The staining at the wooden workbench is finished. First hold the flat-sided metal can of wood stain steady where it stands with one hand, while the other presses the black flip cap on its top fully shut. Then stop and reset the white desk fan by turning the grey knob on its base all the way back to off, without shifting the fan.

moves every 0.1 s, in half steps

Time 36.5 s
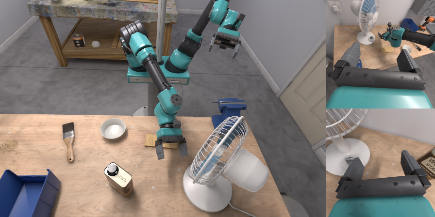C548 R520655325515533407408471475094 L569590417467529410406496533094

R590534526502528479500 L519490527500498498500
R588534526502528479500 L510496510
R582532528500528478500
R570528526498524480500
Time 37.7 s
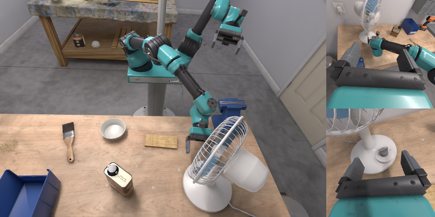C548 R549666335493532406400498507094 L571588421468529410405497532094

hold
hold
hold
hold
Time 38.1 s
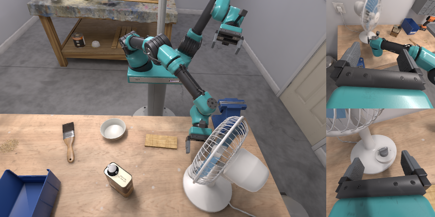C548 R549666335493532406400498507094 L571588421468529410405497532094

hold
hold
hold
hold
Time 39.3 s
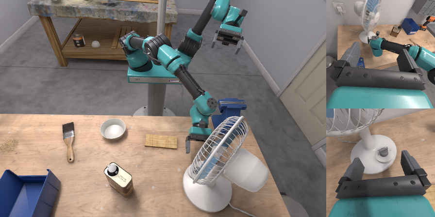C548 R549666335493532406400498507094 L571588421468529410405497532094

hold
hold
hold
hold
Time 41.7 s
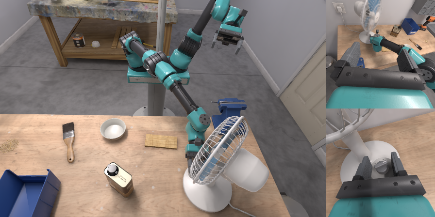C548 R546674318497527404400500503050 L571588421468529410405497532094

hold
hold
hold
hold
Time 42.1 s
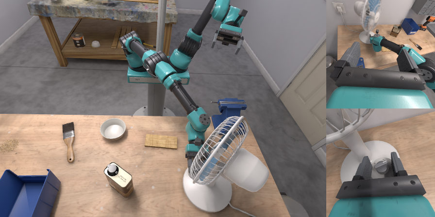C548 R546674318497527404400500503050 L571588421468529410405497532094

hold
hold
hold
hold
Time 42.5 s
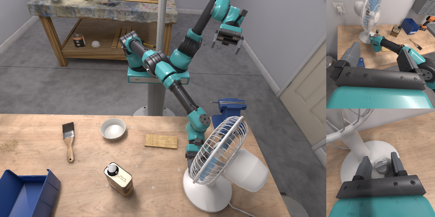C548 R546674318497527404400500503050 L571588421468529410405497532094

hold
hold
hold
hold
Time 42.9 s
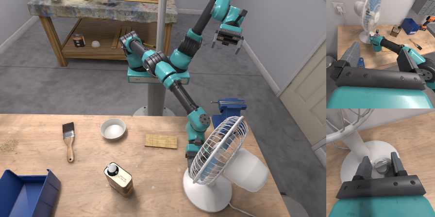C548 R546674318497527404400500503050 L571588421468529410405497532094

hold
hold
hold
hold
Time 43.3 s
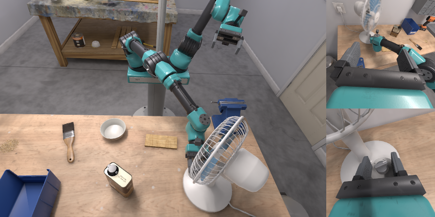C548 R546674318497527404400500503050 L571588421468529410405497532094

hold
hold
hold
hold
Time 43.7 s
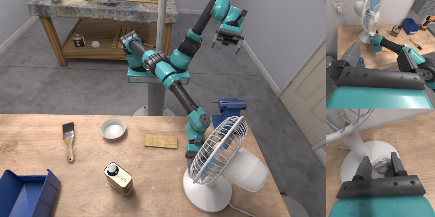C548 R546674318497527404400500503050 L571588421468529410405497532094

hold
hold
hold
hold
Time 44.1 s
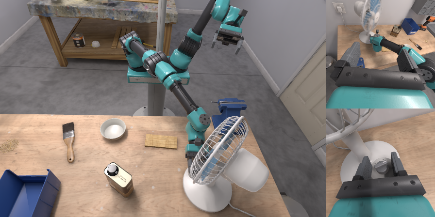C548 R546674318497527404400500503050 L571588421468529410405497532094

R500500500500500500473
hold
hold
hold
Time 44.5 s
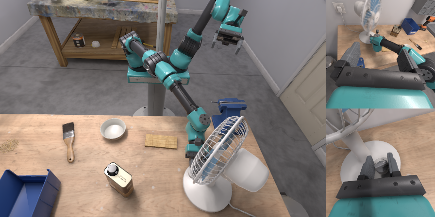C548 R545674318497527404400500503031 L571588421468529410405497532094

hold
hold
R502500500500496500500
R504500497502484502500
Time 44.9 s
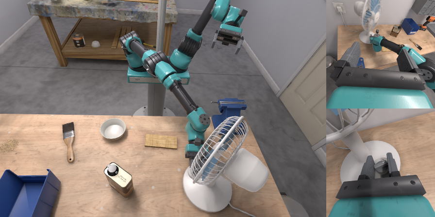C548 R545674318498527404400500503031 L571588421468529410405497532094

R504500497504472501500
R504500497506466501500
R504500499506462501500
R504500499506462501500
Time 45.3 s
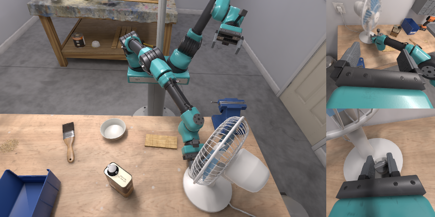C548 R546674318520530407402500479032 L571588421468529410405497532094

R504502499504462501500
R504502501502462500500
R502502502502460500500
R502500502500460500500
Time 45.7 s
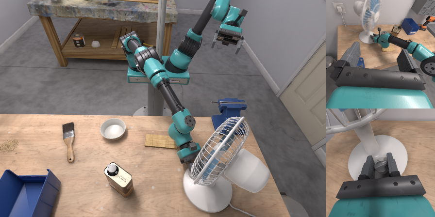C548 R547674318546532417412500452032 L571588421468529410405497532094

R502500502500462498500
R502498502500462498500
R504498501498460498500
R504498499497460496500
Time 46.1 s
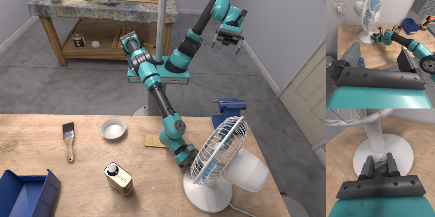C548 R548674319568531434430500428032 L571588421468529410405497532094

R504498499497464494500
R502498500497468494500
R500498500497476494500
R498498498497488496500
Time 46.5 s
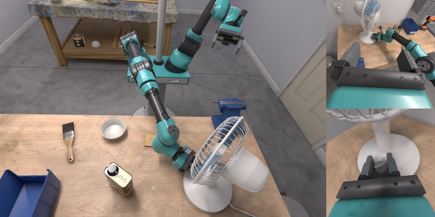C548 R549674320582529451449500414032 L571588421468529410405497532094

hold
hold
hold
hold
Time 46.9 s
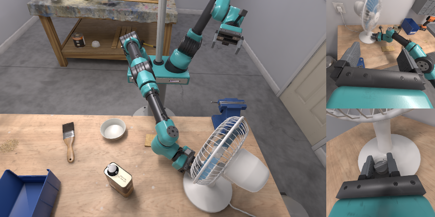C548 R549674320583529452450500413031 L571588421468529410405497532094

hold
hold
hold
hold
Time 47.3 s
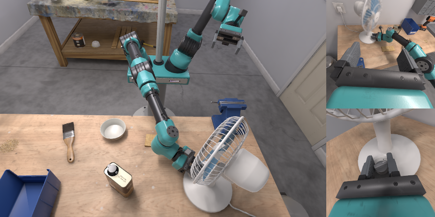C548 R549674320583529452450500413031 L571588421468529410405497532094

R497498496500500498515
hold
hold
hold
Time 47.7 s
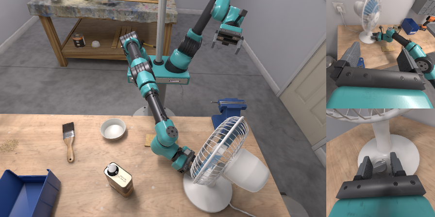C548 R548674319583528452450500413046 L571588421468529410405497532094

R500500498500504500500
R501500496500516502500
R502500498500528502500
R500500498503534504500
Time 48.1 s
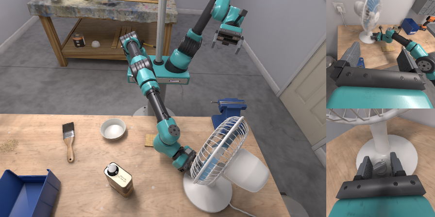C548 R548674319577529443441500419046 L571588421468529410405497532094

R496500499503536504500
R496500501502538502500
R494502499502538502500
R498500498502538502500
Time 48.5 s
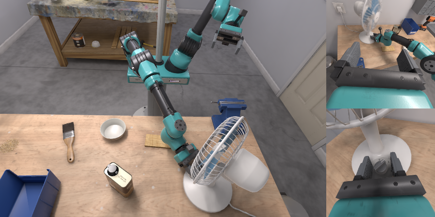C548 R548674318558531425421500439046 L571588421468529410405497532094

R498502498500538502500
R496500499500540502500
R496500499498538500500
R496500499498538498500
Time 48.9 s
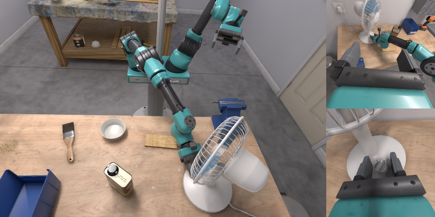C548 R547674318534532412407500464046 L571588421468529410405497532094

R498498500496538499500
R496500499496538501500
R498500500496536501500
R496500501494534499500
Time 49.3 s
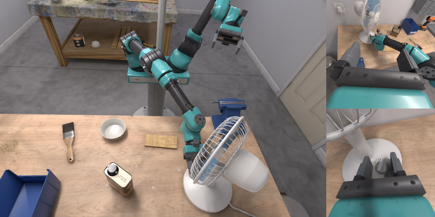C548 R546674318511530405401500488046 L571588421468529410405497532094

R498500502496524499500
R500500502498512500500
hold
hold
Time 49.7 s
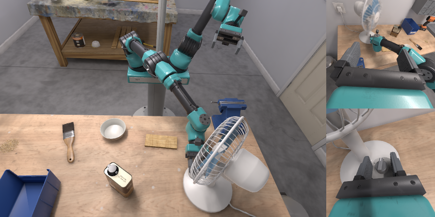C548 R546674318497527404400500503046 L571588421468529410405497532094

hold
hold
hold
hold
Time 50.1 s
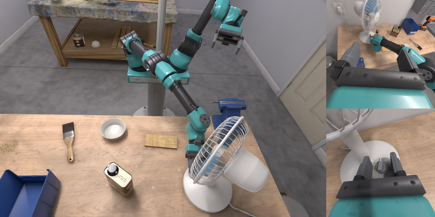C548 R546674318497527404400500503046 L571588421468529410405497532094

hold
hold
hold
hold
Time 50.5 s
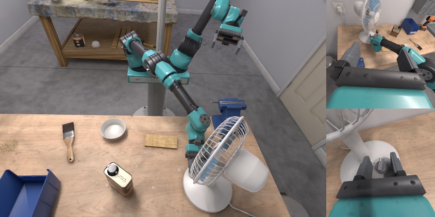C548 R546674318497527404400500503046 L571588421468529410405497532094

hold
hold
hold
hold
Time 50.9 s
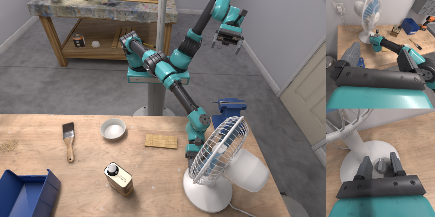C548 R546674318497527404400500503046 L571588421468529410405497532094

hold
hold
hold
hold
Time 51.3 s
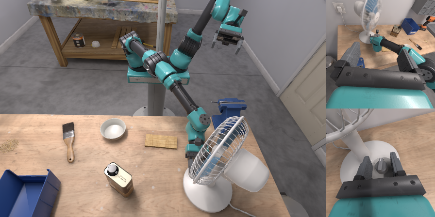C548 R546674318497527404400500503046 L571588421468529410405497532094

hold
hold
hold
hold
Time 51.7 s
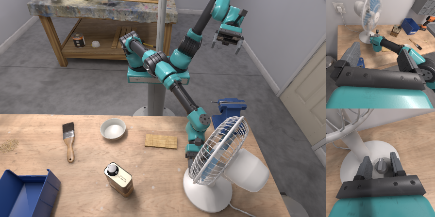C548 R546674318497527404400500503046 L571588421468529410405497532094

hold
hold
hold
hold
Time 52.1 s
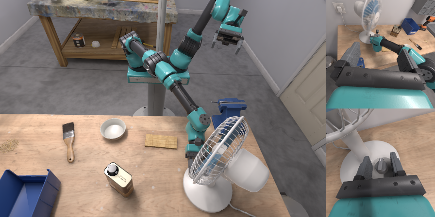C548 R546674318497527404400500503046 L571588421468529410405497532094

hold
hold
hold
hold
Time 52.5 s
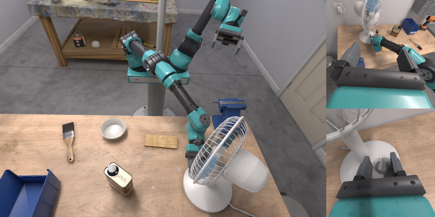C548 R546674318497527404400500503046 L571588421468529410405497532094

hold
R500500500500500500477
hold
hold
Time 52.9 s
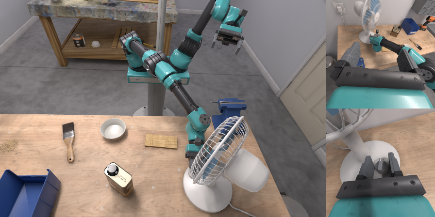C548 R546674318497527404400500503039 L571588421468529410405497532094

hold
hold
hold
R500500500500498500500
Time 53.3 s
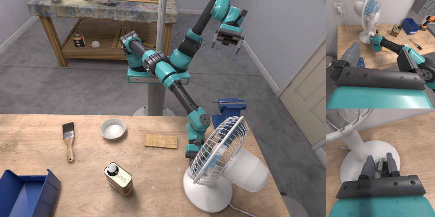C548 R546674318497527404400500503031 L571588421468529410405497532094

R502500498502486500490
R502500498504476499500
R502500498504468501500
R504500497504462501500
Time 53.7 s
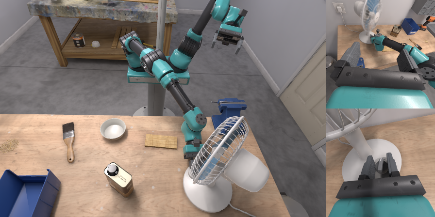C548 R546674318512529405401500487031 L571588421468529410405497532094

R502500500504462501500
R502500500504462501500
R502500500504462501500
R502500502502462500500
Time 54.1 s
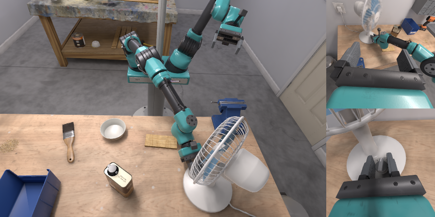C548 R547674318538532413409500460031 L571588421468529410405497532094

R500500502500460498500
R500500502500462498500
R500498502500462498500
R502498502500462498500
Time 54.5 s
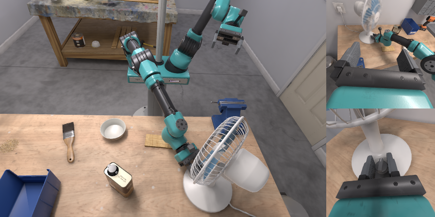C548 R548674319562532428424499435031 L571588421468529410405497532094

R502498500499462496500
R502498500499464496500
R498498500497468494500
R498498500497474494500
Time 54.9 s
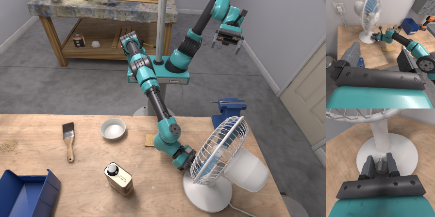C548 R548674320579530447445500417031 L571588421468529410405497532094

R498498498499484496500
hold
hold
R498498498
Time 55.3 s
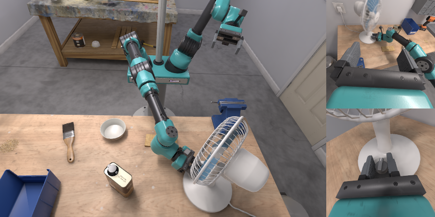C548 R548674320583529452450500413031 L571588421468529410405497532094

hold
hold
hold
hold
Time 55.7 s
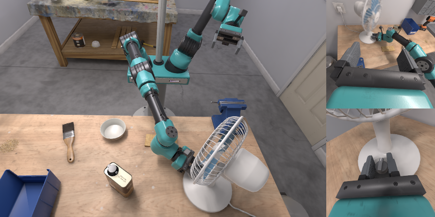C548 R548674320583528452450500413031 L571588421468529410405497532094

hold
R498498498500500500524
hold
hold
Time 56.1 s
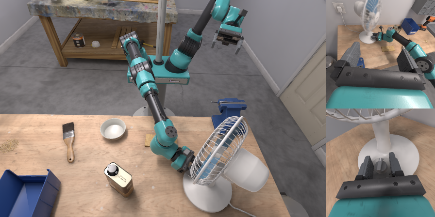C548 R548674319583528452450500413046 L571588421468529410405497532094

hold
hold
hold
R498500502
